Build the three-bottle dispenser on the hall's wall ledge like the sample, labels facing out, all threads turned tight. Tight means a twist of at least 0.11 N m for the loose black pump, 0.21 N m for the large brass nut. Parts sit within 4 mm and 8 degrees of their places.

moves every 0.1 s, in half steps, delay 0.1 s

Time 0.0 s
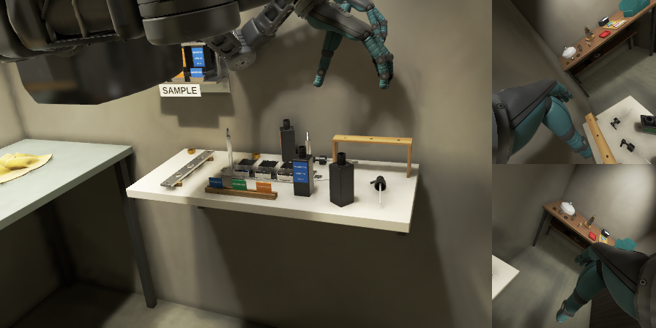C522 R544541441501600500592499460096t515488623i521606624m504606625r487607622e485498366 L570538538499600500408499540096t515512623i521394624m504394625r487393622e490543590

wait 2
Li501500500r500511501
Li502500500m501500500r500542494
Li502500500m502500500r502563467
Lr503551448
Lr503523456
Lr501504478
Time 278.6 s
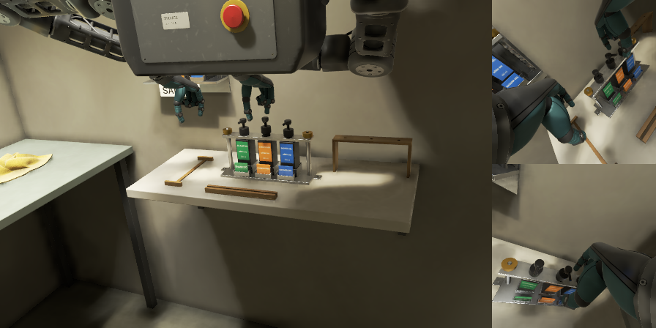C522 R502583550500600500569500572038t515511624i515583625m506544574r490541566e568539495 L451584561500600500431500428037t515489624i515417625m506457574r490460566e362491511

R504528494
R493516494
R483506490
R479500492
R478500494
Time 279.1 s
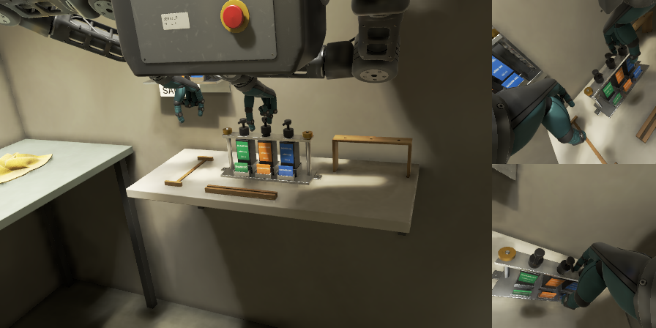C522 R502589547500600500569500572038t515511624i515583625m506544574r490541566e569541493 L451584561500600500431500428037t515489624i515417625m506457574r490460566e362491510

R478500501
R480498504i500499500
R493490503
R504480500
R500472504
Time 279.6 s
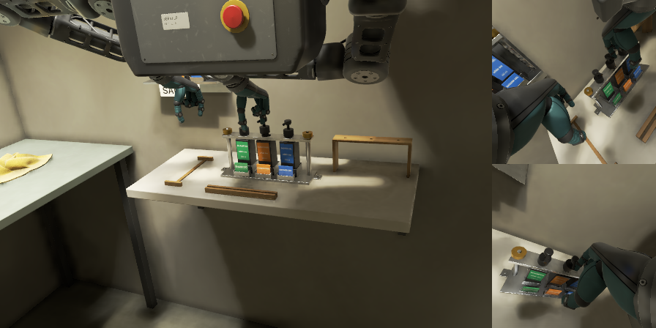C522 R497588547500600500569500572038t515511624i515583625m506544574r490541566e565541494 L451584561500600500431500428037t515489624i515417625m506457574r490460566e362491511

R485472511
R478482525
R480498535
R488520532e478490510
R494534516
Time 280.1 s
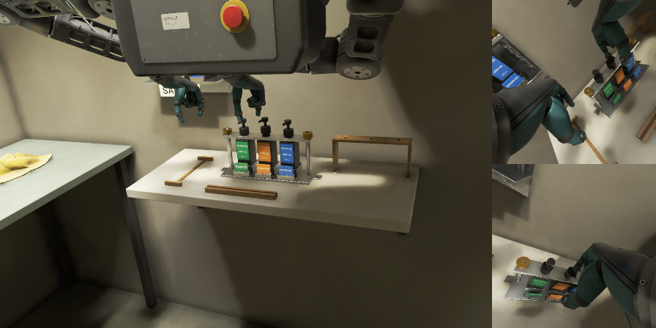C522 R495583551500600500569500572037t515511624i515582625m506544574r490541566e561539496 L451584561500600500431500428037t515489624i515417625m506457574r490460566e362491511

R501530493
R503518472
R512508467
R518502472
R519500483
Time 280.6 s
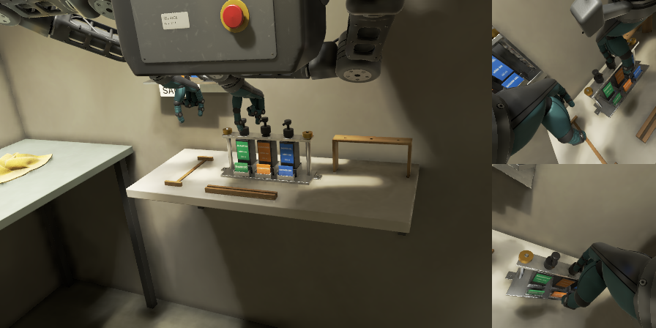C522 R494589550500600500569500572037t515511624i515582625m506544574r490541566e561541495 L451584561500600500431500428037t515489624i515417625m506457574r490460566e362491511

R516500491
R515500495
R516500497
R515500500
R512498501
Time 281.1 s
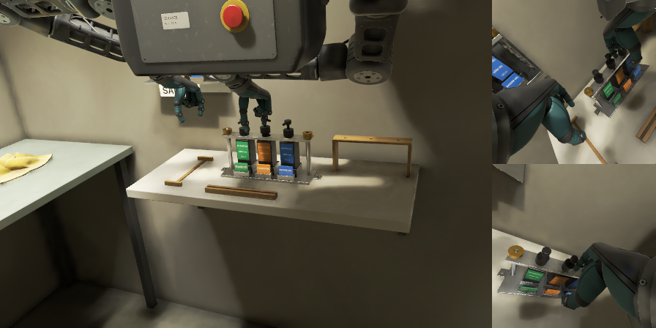C522 R499589547500600500569500572037t515511624i515582625m506544574r490541566e566542493 L451584561500600500431500428037t515489624i515417625m506457574r490460566e362491511

R501488502
R492478501
R502472504
R517472508e515484509
R527482521
